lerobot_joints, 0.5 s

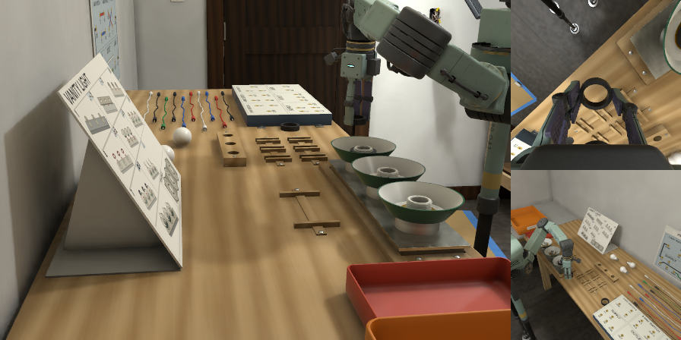R joints -33 109 65 133 60 93 -57, 458 -201 952, 0 -1 -100, 76 65 -1, 52. Torso joints 608. Base. Camera 1029 1040 1253, -24 -92 -31, -97 25 1
{"j1.pos": -32.8, "j2.pos": 108.8, "j3.pos": 65.3, "j4.pos": 133.4, "j5.pos": 59.9, "j6.pos": 93.1, "j7.pos": -56.6, "grip.pos": 43, "t1.pos": 607.8, "forward.pos": 0.0, "left.pos": 0.0, "turn_left.pos": 0.0}

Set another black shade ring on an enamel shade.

{"j1.pos": -61.9, "j2.pos": 108.5, "j3.pos": 57.0, "j4.pos": 135.0, "j5.pos": 53.3, "j6.pos": 98.0, "j7.pos": -73.9, "grip.pos": 39, "t1.pos": 607.7, "forward.pos": 0.2, "left.pos": 0.0, "turn_left.pos": 0.0}
